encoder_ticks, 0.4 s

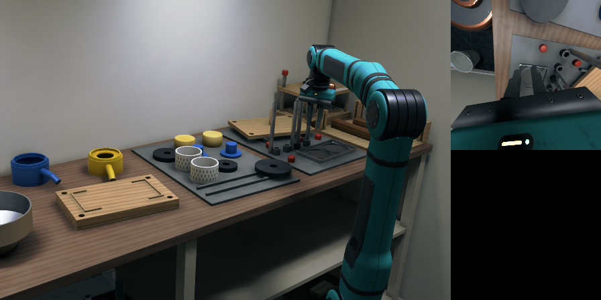R joints 14 -8 101 0 87 36, 556 -122 167, 0 1 -100, 77 64 1, 22. Base. Camera -971 903 749, 85 -39 -36, -40 -92 6
2208,1953,3201,2053,3037,2458,22,0,0,2048

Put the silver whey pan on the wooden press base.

2318,2014,3205,2046,2970,2517,19,0,0,2048
